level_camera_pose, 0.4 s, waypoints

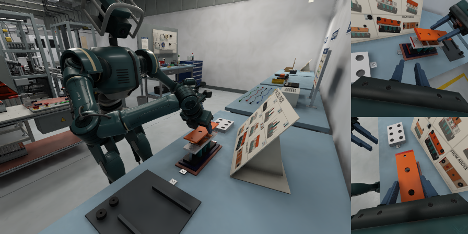R 115 298 599, 39 77 51, 79 0 -61, 55. L 130 305 801, 22 59 -77, -90 -19 -40, 28. Base. Camera 428, 0 38 92, 100 -1 0
R529574400539577551579500439055 L533576450522559423410481460028 B500500500

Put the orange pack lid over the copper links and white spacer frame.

R529575400539577551580500439045
